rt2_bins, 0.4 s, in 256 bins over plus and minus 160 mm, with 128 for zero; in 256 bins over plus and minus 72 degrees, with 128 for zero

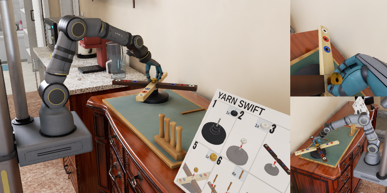R 548 121 113, -1 1 -100, 100 9 -1, 25, tips 13 21 105, 18 58 105, 3 59 106. Base. Camera -118 -1275 565, 38 86 -33, 91 -41 -2

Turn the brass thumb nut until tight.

0 129 127 129 128 128 49 222 128 128 128 128 128 128 128 128 128 128 128 128
